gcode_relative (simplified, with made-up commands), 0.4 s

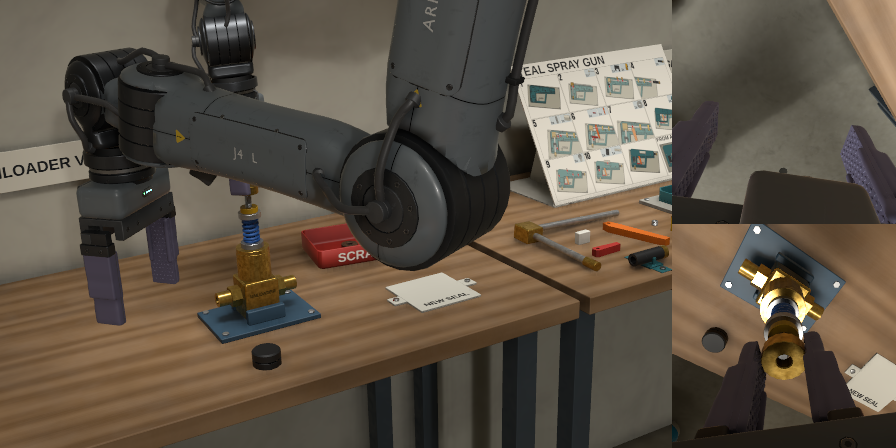R 509 -308 1065, -5 0 -100, 1 -100 0, 30. L 440 90 1072, 0 0 -100, 0 -100 0, 94. Base. Camera -50 794 1421, 34 -88 -33, -94 -34 -5

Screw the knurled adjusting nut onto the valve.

T1 G91 G1 X0.1 Y-0.7 Z-9.9 A0.0 B0.0 C0.0 S0.0
